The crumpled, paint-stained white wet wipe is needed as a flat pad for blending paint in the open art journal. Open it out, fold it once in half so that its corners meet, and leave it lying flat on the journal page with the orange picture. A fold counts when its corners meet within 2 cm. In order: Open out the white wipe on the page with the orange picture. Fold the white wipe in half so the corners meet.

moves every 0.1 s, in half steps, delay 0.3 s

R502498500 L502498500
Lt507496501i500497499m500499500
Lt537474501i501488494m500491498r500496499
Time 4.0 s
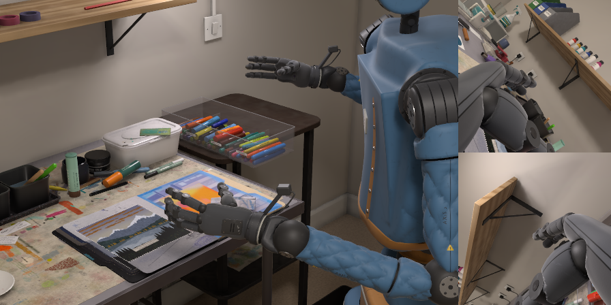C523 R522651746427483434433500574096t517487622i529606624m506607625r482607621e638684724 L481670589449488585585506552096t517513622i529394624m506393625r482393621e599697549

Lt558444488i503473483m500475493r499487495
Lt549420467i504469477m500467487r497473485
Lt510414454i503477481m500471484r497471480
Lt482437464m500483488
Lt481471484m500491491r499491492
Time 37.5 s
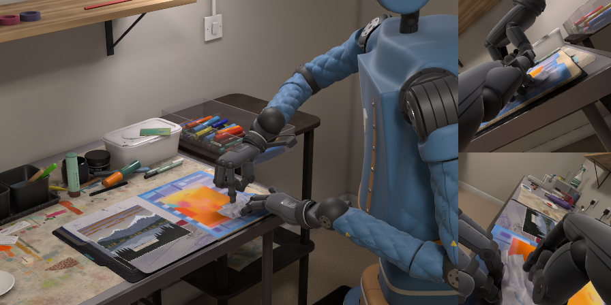C523 R499705654486593466424468443000t523544581i523547624m506544575r487540567e553663756 L521718643465584542567554449000t558397574i529391622m506395625r482394622e612698561

hold
Lm500504500
R498500498
R490506496 Lm500504501
R486512494 L504500500m500504502
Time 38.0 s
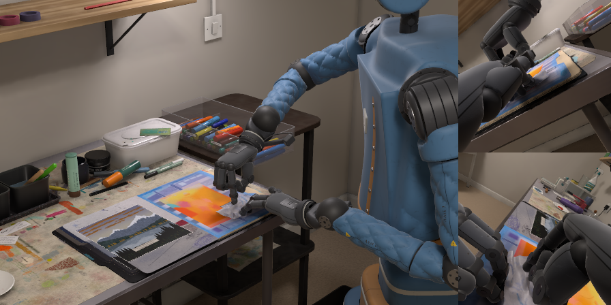C523 R499705652490594467428470437000t523544581i523547624m506544575r487540567e549659756 L521718643465584542567554449000t558397574i529391622m506394624r482392620e612698561

R490516494 L504494500500500498500
R494518496 L500488502502500496500m500505502
R498514498 L496484504504500496500
R500506498e494498498 L494490506504502496500m500501501
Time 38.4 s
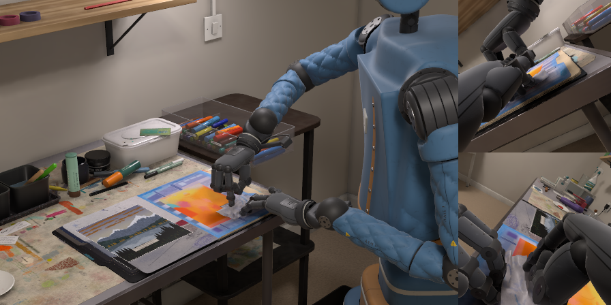C523 R497707652490594467428470437000t523544581i523547624m506544575r487540567e548660755 L521718643465584542567554449000t558397574i529391622m506394624r482392621e612698561

R502500498 L496502504m500497499
R502500500 L498512500m500496499
L500510500502500500500m500497498
L502508500m500497498
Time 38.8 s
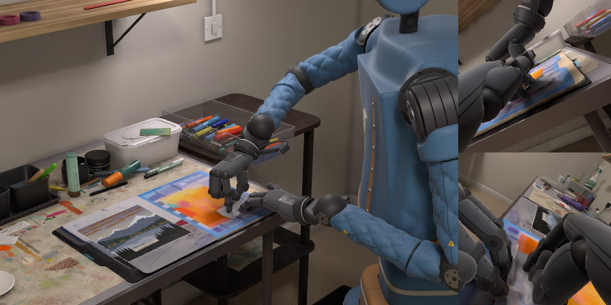C523 R496710651490594467428470437000t523544581i523547624m506544575r487540567e548661754 L520716644467584544568553450000t558397574i529391622m506398626r482393621e611699562

Ri500499500 Lm500497498
Lm500498499
Lm500500501
Lm500502501
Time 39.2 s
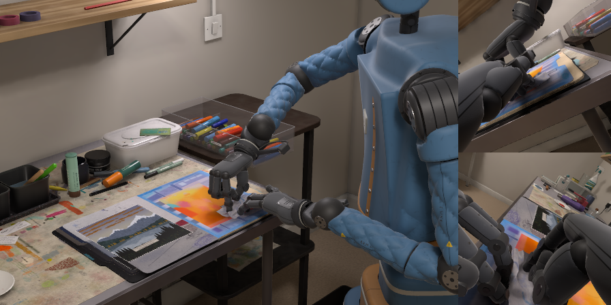C523 R496710651490594467428470437000t523544581i523547624m506544575r487540567e548661754 L520718644467583545568554450000t558397574i529391622m506394624r482392620e610699561

R500500500 Lm500502501
R496500502 Lm500504501
R494498506 Lm500505502
R492498508 Lm500506502r500502501
R490500508 Lm500507502
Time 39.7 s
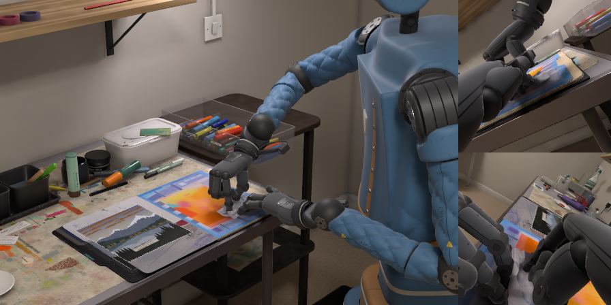C523 R496710651490594467428470437000t523544581i523547624m506544575r487540567e548661754 L520718644467583545568554450000t558397574i529391622m506392624r482391620e610699561

R492500506 Lm500508502
R494498506
Lm500508501
Lm500507500
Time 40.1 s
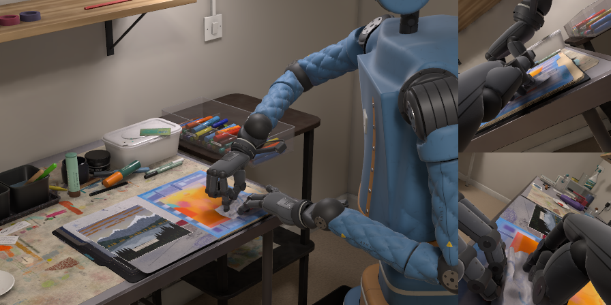C523 R494710653490594467428470437000t523544581i523547624m506544575r487540567e547660754 L520718645467583545568554450000t558397574i529391622m506394625r482392621e610699561

Lm500506499
Ri500501500 Lm500505499
Ri500501500
Lm500504501r500501500
Lm500503502r500502500
R500498500 Lm500503503r500503500
R496498502i500502501 Lm500502503
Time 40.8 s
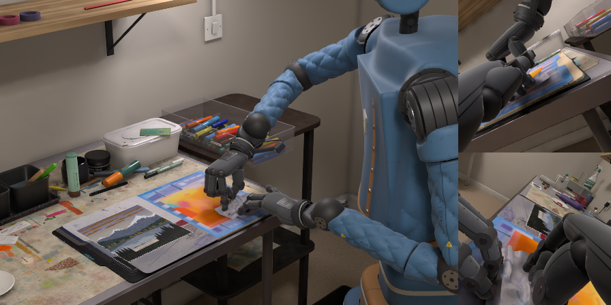C523 R493710654490594467428470437000t523543581i523547624m506544575r487540567e547659754 L520718645467583545568554450000t558397574i529391622m506395624r482392621e610699561

R492498506 Lr500502501
R490498508i500501500 Lm500503501r500501501
R490500508 Lm500503499r500500501
R492500508 Lm500500498r500499501
R496498506 Lm500499497r500498501
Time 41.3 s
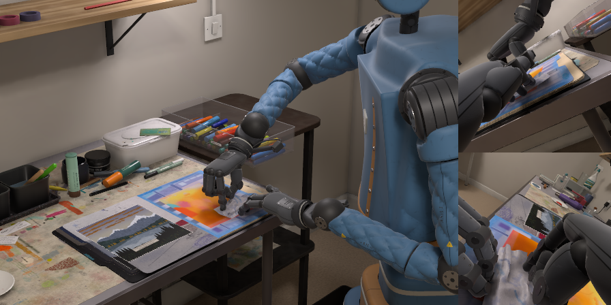C523 R492710655490594467428470437000t523544581i524548624m506544575r487540567e547658755 L520717644467583545568554451000t558397574i529391622m506394626r482394621e610699561

Lm500500498r500499500
Ri500501501 Lm500501499
Lm500502501r500499498
Lm500503503
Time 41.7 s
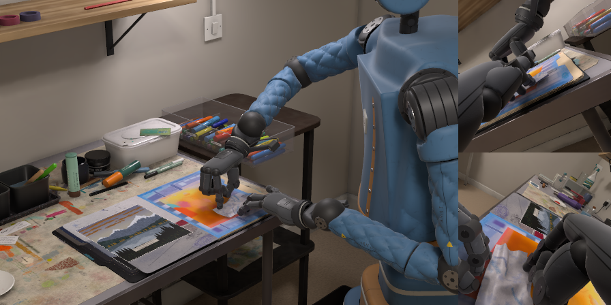C523 R490710656490594467428470437000t523543581i523547624m506544575r487540567e546657755 L520718644467583545568554450000t558397574i529391622m506393623r482391622e610699561

R502492500i500499500 L502496500m500506504r500499498
R502480502 L502486500m500506504r500502500
R502470510 L496480500498498498500m500506503r500503501
R506466524 L488476504498496496500m500503501
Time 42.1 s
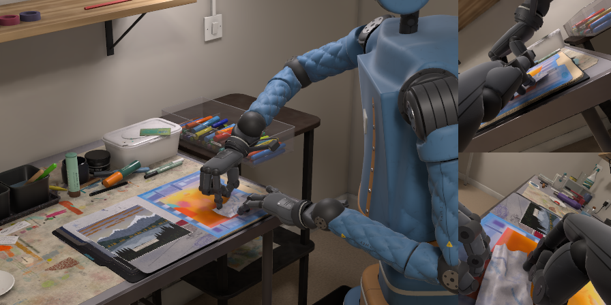C523 R490710656490594467428470437000t523544581i524548624m506544575r487540567e546657755 L520718644467583545568554450000t558397574i529391622m506393624r482390620e610699561

R512464540 L478478506498494496500m500498498r500501501e472506516
R516462550 L470488506498494498500m500496497e460506506
R518462558 L474500506498496498500m500496498e464504502
R522462564 L486512504e474502496
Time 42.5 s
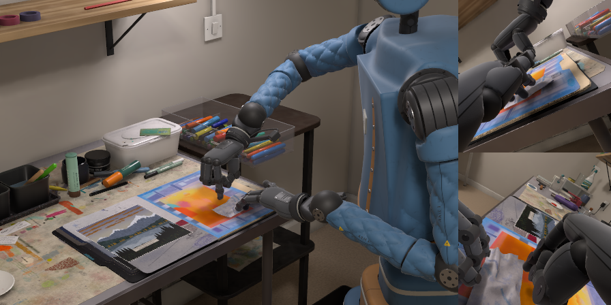C523 R491704660490594467428470437000t523544581i524548624m506544575r487540567e547653758 L518714645468584543570552451000t558397574i529391622m506399627r482393620e609700564

R524464568 L496518500e486502492
R522466566 L500516500m500499500e494500494
R520468560 L500510500e496500498
R518472550 Le496500500
